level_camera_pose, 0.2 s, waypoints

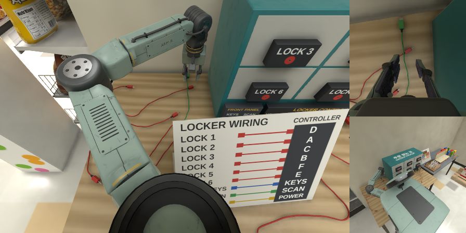R 75 464 569, 3 98 17, 99 0 -15, 40. Base. Head 0 53. Camera 561, 0 80 60, 100 0 0
R519616392503598517599500485040 B500500500 E500500

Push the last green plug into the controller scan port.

R517620415502598519599500486040
